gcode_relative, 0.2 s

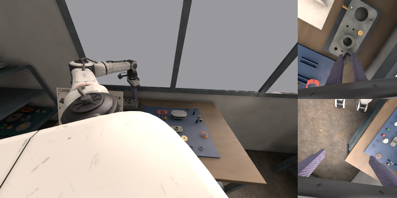R 440 3 424, 0 0 -100, 0 100 0, 128. L 214 725 105, 0 0 -100, -19 98 0, 22. Base. Head 70 38. Camera 99 79 586, 27 74 -61, 94 -34 0

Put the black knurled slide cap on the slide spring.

T2 G91 G1 X0.2 Y0.2 Z0.4 A0.0 B0.0 C0.0 S0.5
